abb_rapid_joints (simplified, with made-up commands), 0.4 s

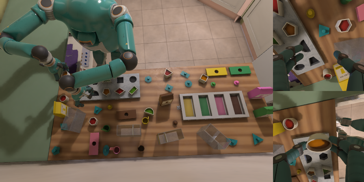R joints 100 50 -62 111 -82 98 77, 412 -74 1005, 0 0 -100, -99 -13 0, 51, tips 0 -35 145, 12 32 147, -12 33 146. L joints 103 49 -68 85 -85 96 43, 533 116 996, -1 0 -100, 96 -27 -1, 73, tips 0 45 145, 12 -44 146, -12 -44 147. Torso joints 451. Base. Camera 732 515 1841, -33 -13 -93, -21 98 -6
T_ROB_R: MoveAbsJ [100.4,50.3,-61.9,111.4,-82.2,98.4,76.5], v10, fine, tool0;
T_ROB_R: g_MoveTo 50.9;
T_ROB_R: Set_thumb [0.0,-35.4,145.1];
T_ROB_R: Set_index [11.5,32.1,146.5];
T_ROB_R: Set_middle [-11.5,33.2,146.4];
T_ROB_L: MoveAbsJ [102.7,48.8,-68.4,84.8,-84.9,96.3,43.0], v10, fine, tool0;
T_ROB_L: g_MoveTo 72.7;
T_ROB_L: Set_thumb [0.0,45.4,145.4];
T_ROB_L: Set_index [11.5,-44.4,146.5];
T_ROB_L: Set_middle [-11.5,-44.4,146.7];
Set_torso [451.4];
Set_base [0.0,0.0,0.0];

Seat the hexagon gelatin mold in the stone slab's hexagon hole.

T_ROB_R: MoveAbsJ [98.9,41.3,-65.9,110.6,-87.9,95.1,77.0], v200, fine, tool0;
T_ROB_R: g_MoveTo 36.1;
T_ROB_R: Set_thumb [0.0,-20.0,142.0];
T_ROB_R: Set_index [11.5,19.7,144.4];
T_ROB_R: Set_middle [-11.5,20.5,144.2];
T_ROB_L: MoveAbsJ [102.0,42.8,-70.1,62.2,-88.5,94.6,12.3], v300, fine, tool0;
T_ROB_L: g_MoveTo 72.9;
T_ROB_L: Set_thumb [0.0,45.8,145.4];
T_ROB_L: Set_index [11.5,-44.7,146.5];
T_ROB_L: Set_middle [-11.5,-44.8,146.5];
